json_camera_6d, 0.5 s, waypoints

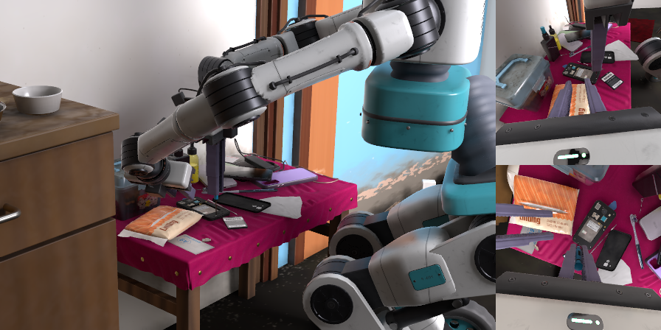R -71 50 1810, -2 95 32, 39 -29 87, 13. L -141 58 1763, 24 29 93, 95 12 -28, 30. Base. Camera 706, 2 -95 -32
{"right": {"position": [-0.071, 0.050, 1.810], "rotation": [-0.921, -0.142, 0.363, 0.389, -0.291, 0.874], "gripper": 0.013}, "left": {"position": [-0.141, 0.058, 1.763], "rotation": [0.194, -0.949, 0.249, 0.952, 0.121, -0.280], "gripper": 0.030}, "base": [0.000, 0.000, 0.000]}

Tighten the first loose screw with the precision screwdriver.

{"right": {"position": [-0.069, 0.053, 1.813], "rotation": [0.028, -0.322, 0.946, 0.999, 0.030, -0.020], "gripper": 0.000}, "left": {"position": [-0.141, 0.058, 1.763], "rotation": [0.194, -0.949, 0.249, 0.952, 0.121, -0.281], "gripper": 0.030}, "base": [0.000, 0.000, 0.000]}
